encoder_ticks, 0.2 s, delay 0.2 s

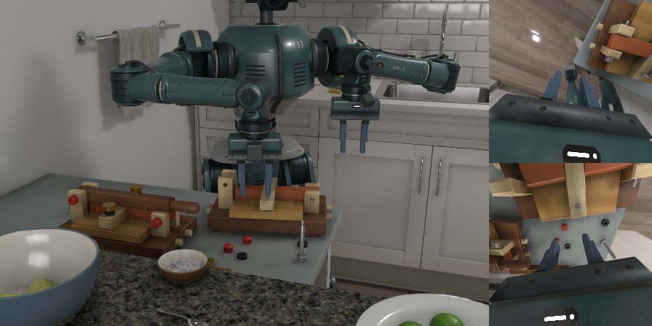R joints 89 39 -89 94 -91 90 -108, 492 -175 124, 0 1 -100, 30 95 1, 43. L joints 84 33 -76 112 89 -102 -124, 399 100 168, 0 0 -100, -37 -93 0, 35. Torso joints 404. Base. Camera 1537 -494 543, -91 26 -31, 27 96 -1
3056,2495,1033,3119,1014,3067,824,43,3004,2427,1181,3325,3061,891,642,35,404,0,0,2048

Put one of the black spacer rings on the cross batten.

3001,2464,1015,2918,980,3007,604,43,3004,2428,1181,3325,3061,891,642,35,404,0,0,2048
